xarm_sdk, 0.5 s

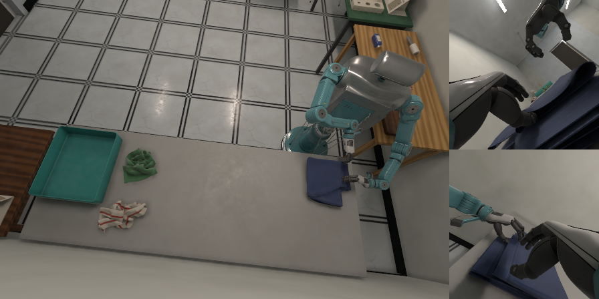R 384 100 934, 26 28 -92, 92 23 33, 49, tips 15 15 124, 22 79 125, 4 79 125. L 505 160 868, 29 -75 -59, -21 56 -81, 38, tips 15 -20 124, 21 -73 125, 4 -74 125. Base. Camera 1213 -471 2195, -37 -12 -92, -44 89 6
right.set_servo_cartesian([384.2, 99.7, 933.6, 160.5, -11.6, 108.0])
right.set_gripper_position(433)
right.move_thumb(14.6, 14.8, 124.1)
right.move_index(21.5, 78.6, 125.3)
right.move_middle(3.7, 78.8, 125.3)
left.set_servo_cartesian([504.8, 159.6, 867.6, -126.4, 0.3, -159.1])
left.set_gripper_position(337)
left.move_thumb(15.1, -20.1, 124.4)
left.move_index(20.8, -72.6, 125.2)
left.move_middle(4.4, -73.8, 125.3)
base.move(0.0, 0.0, 0.0)

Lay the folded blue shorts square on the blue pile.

right.set_gripper_position(437)
right.move_thumb(14.7, 15.2, 124.1)
right.move_index(21.5, 78.8, 125.3)
right.move_middle(3.8, 78.5, 125.3)
left.set_servo_cartesian([509.1, 149.4, 867.3, -126.4, 0.3, -159.1])
left.move_thumb(15.4, -20.5, 124.0)
left.move_index(21.3, -73.1, 125.2)
left.move_middle(3.9, -73.6, 126.1)
